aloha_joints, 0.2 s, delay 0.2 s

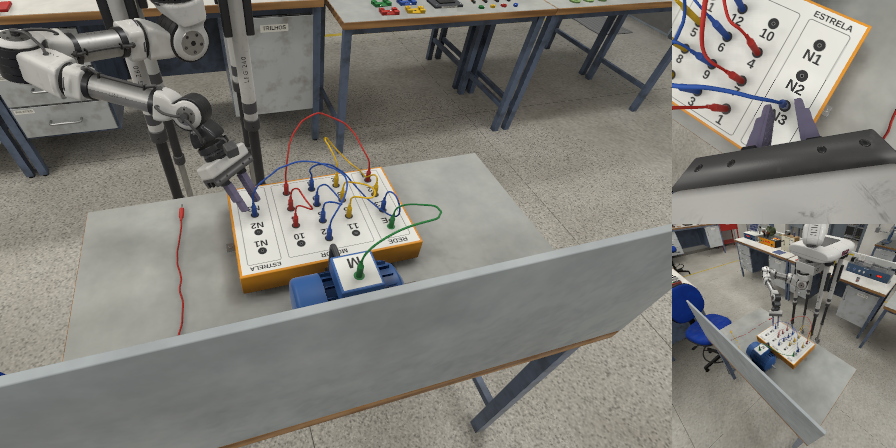R joints 65 99 -95 132 75 -50 33, 695 81 98, 43 36 -83, 65 -76 1, 30. Torso joints 607. Base. Camera 1361 56 746, -63 23 -74, 29 96 5
[1.139, 1.731, -1.656, 2.299, 1.311, -0.879, 0.580, 0.27, 0.607, 0.000, 0.000, 0.000]

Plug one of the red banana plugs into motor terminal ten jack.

[1.126, 1.817, -1.530, 2.160, 1.753, -1.040, 0.082, 0.27, 0.607, 0.000, 0.000, 0.000]
